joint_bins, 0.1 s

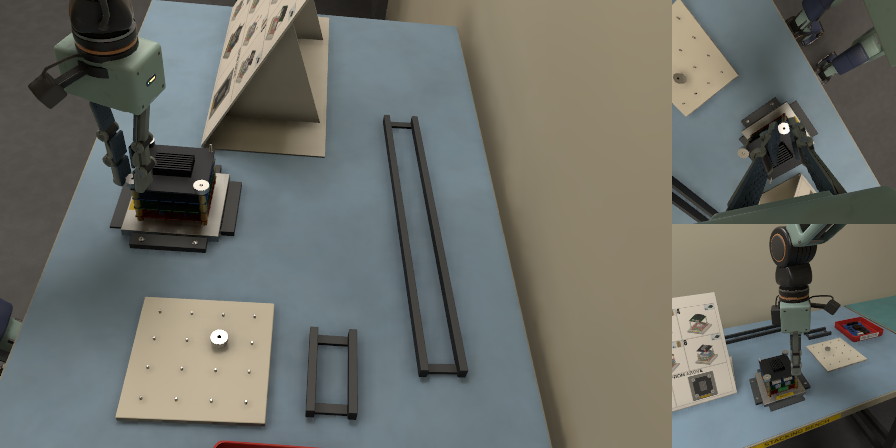R joints -16 2 1 120 0 58 126, 376 103 100, 0 0 -100, -94 33 0, 17. Torso joints 225. Base. Camera 585 -500 675, 6 68 -73, 100 1 9

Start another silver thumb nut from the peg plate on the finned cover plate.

127 128 127 128 128 128 163 17 128 128 128 128
